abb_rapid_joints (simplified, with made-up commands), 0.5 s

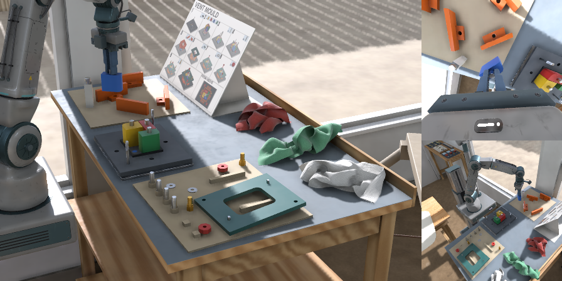R joints -30 15 14 98 -4 66 21, 414 313 1009, 0 1 -100, 41 -91 -1, 12. Torso joints 427. Base. Camera -124 -1539 1674, 38 82 -43, 91 -43 0
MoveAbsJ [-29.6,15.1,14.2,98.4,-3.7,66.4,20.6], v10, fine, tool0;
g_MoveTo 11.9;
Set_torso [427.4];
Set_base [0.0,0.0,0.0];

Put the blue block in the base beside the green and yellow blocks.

MoveAbsJ [-21.5,2.0,7.3,112.2,0.2,65.6,27.2], v300, fine, tool0;
g_MoveTo 0.0;
Set_base [-0.2,0.0,0.0];
